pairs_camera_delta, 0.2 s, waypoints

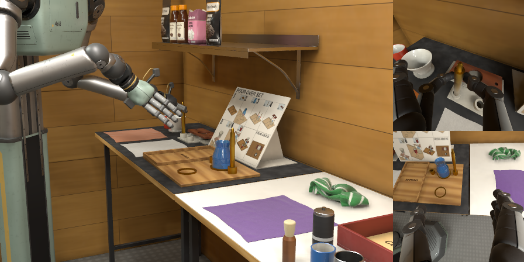R -109 -51 1649, 62 62 49, 51 16 -84, 126, tips 0 -75 145, 23 74 147, 0 74 147, -23 74 147. L -68 -99 2450, 61 32 72, 73 14 -67, 11, tips 0 16 144, 23 -96 135, 0 -13 146, -23 -96 134. Base. Camera 1333, -1 -98 -20

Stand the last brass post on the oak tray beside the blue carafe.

R: position x=-1 y=+0 z=-1 rotation rx=+0.0 ry=-0.1 rz=-0.2 index index_x=+0 index_y=+0 index_z=+0 middle middle_x=+0 middle_y=+0 middle_z=+0 ring ring_x=+0 ring_y=+0 ring_z=+0 | L: position x=+2 y=-21 z=-11 rotation rx=+0.1 ry=+0.5 rz=+0.0 grip=-11 thumb thumb_x=+0 thumb_y=-16 thumb_z=-8 index index_x=+0 index_y=+7 index_z=+5 middle middle_x=+0 middle_y=+27 middle_z=-14 ring ring_x=+0 ring_y=+7 ring_z=+5 | base forward=+0 left=+0 turn_left=+0.0
